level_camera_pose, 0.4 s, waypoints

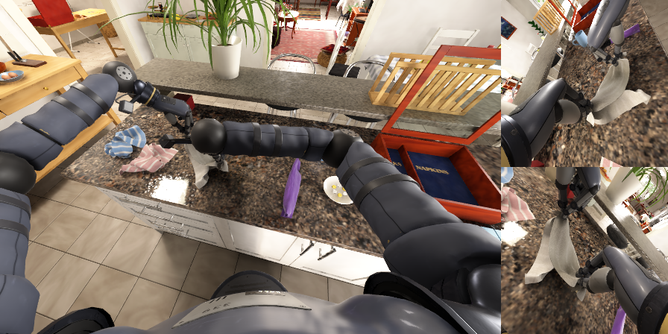R -104 421 369, 0 100 3, -5 -3 100, 0, tips 13 38 125, 25 47 125, 5 49 125, -10 43 56, -22 42 51. L -228 389 464, 2 100 2, -98 3 -22, 0, tips 17 -47 123, 26 -52 126, 6 -42 123, -10 -43 56, -22 -41 51. Base. Head -6 52. Camera 547, 0 78 62, 100 0 0
R474605342500600503495497600000t500500500i500500500m500500500r500500500l500500500 L443597366502600502402503478000t500500500i500500500m500500500r500500500l500500500 B500500500 E500500

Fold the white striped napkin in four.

R477596340502600507481493598000t503518494i497493497m501493496 L444590360504600509402505483000t499490496i494513495m499502499
